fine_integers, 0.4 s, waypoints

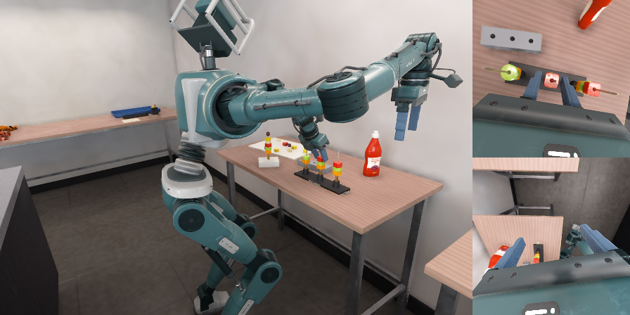R 468 -409 306, 0 0 -100, -87 -50 0, 110. L 449 -42 113, 48 13 -87, 26 -96 0, 38. Base. Camera -161 -979 518, 24 91 -34, 96 -28 -6
46758,-40861,30634,-27162,15742,42,11000,44894,-4220,11293,-29413,-3948,-7886,3757,0,0,0

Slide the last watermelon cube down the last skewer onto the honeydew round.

46778,-40847,30632,-27163,15740,40,11000,43161,-4151,13557,-29454,-3832,-7887,3757,-10,5,-1
